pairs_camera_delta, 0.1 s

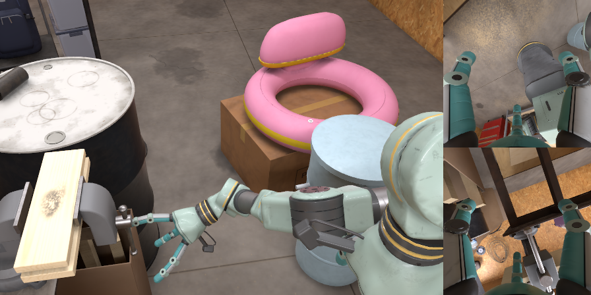R -175 244 961, -85 52 6, -13 -9 -99, 142, tips 0 -82 147, 71 41 147, -71 41 147. L 171 195 448, 1 76 65, -16 -64 75, 142, tips 0 82 147, 71 -41 147, -71 -41 147. Camera 1648, -1 -76 -65

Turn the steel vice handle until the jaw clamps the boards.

R: position x=+6 y=+47 z=-39 rotation rx=+0.1 ry=+0.1 rz=+0.2 index index_x=+0 index_y=+0 index_z=+0 middle middle_x=+0 middle_y=+0 middle_z=+0 | L: position x=+0 y=+0 z=+0 rotation rx=+0.0 ry=+0.0 rz=+0.1
